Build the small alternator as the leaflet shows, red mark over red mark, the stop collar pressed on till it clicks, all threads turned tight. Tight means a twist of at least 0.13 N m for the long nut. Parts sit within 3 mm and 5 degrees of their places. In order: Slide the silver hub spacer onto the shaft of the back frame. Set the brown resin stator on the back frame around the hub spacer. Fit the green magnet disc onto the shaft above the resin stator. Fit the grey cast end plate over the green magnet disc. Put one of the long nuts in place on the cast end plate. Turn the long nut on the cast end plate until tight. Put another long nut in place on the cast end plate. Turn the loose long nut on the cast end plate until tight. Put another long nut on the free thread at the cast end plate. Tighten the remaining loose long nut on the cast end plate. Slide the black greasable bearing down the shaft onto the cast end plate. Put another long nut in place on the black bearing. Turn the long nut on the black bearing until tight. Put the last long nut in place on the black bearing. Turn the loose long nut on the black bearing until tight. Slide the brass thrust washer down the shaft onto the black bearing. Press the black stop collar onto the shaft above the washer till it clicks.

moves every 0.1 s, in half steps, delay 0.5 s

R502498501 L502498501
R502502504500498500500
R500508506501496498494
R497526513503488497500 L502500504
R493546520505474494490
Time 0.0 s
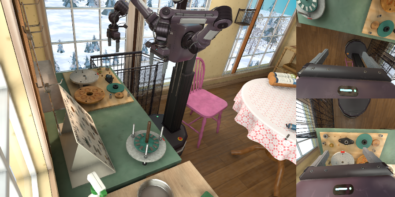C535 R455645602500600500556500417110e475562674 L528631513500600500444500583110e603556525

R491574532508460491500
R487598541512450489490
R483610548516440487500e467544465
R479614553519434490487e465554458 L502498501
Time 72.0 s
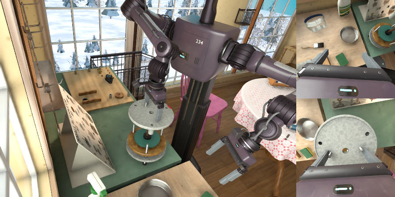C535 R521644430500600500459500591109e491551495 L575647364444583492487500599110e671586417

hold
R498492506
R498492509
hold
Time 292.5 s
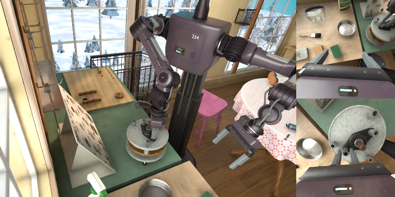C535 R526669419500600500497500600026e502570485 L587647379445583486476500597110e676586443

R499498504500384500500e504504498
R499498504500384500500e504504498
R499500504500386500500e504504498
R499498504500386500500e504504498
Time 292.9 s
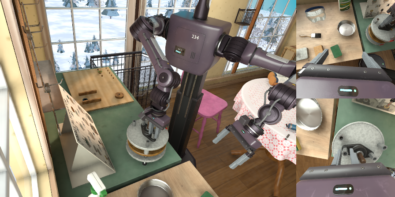C535 R526669419500600501421499561026e502570485 L587647379445583486476500597110e676586443

R500498506500386500500e504504498
R500498503500386500500e505508497
R500498503500386500500e505508497
R499500504500384500500
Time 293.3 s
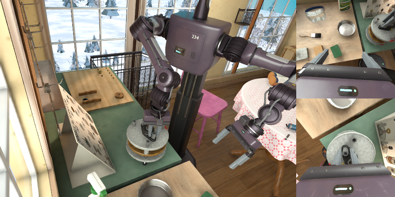C535 R526669419500600500402500479026e502570485 L587647379445583486476500597110e676586443

R499500504500392500474
R499498504500434500500
R502496504500478500500
hold
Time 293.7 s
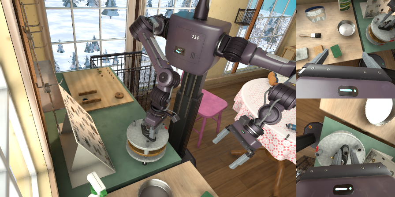C535 R526669419500600500453500412026e502570486 L587647379445583486476500597110e676586443

R499498504
hold
hold
hold
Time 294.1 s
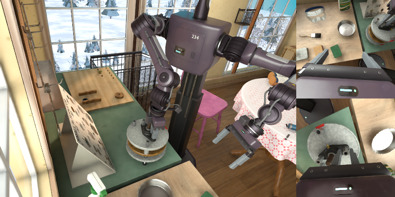C535 R526669419500600500523500403026e504566486 L587647379445583486476500597110e676586443

R499498504500548500500
R499498504498598499500
R499498504498614499500
R499498504500614500500
R499498504500614500500
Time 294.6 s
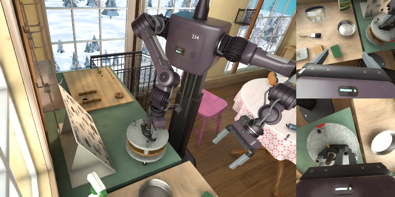C535 R526669419500600500525500403016e504566486 L587647379445583486476500597110e676586443

R499498504498614499500
R499498504498614499500
R499498504500614500500e505514497
R497498503500614500500e508502496
